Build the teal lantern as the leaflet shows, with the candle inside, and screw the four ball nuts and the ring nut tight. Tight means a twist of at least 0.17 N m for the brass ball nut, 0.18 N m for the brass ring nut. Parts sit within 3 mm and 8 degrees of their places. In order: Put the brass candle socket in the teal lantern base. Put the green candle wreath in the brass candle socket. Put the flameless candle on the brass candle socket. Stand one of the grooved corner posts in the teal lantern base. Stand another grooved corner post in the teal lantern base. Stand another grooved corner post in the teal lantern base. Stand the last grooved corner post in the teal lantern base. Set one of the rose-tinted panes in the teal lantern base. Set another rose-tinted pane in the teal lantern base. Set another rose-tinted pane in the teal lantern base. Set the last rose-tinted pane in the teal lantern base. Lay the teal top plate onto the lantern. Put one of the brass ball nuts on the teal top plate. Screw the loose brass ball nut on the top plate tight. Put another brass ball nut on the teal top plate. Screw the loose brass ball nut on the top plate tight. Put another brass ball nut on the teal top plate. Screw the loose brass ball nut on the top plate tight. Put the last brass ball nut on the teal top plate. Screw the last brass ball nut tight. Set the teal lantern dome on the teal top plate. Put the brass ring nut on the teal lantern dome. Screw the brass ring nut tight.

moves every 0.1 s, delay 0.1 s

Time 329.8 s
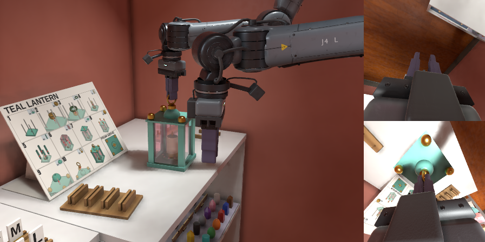C517 R491571546500600500554500416005e568509527 L514572418500600500520500598024e600504400

R500502499500523500540
R500501500500511500540
R499499500500503500531
R500500500
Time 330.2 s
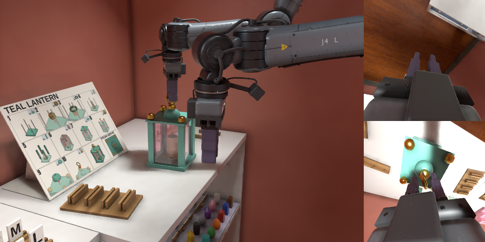C517 R491572546500600500515500401040e568509526 L514572418500600500520500598024e600504400

hold
hold
hold
hold
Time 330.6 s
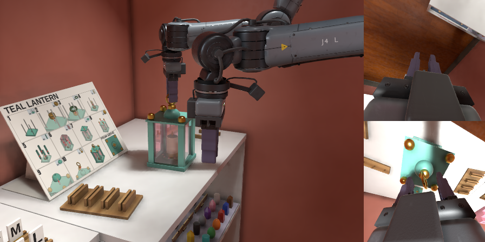C517 R491572546500600500515500401056e568509526 L514572418500600500520500598024e600504400

R500500500500476500500
R500500500500451500500
R501500501500444500500
R500500501499444500500
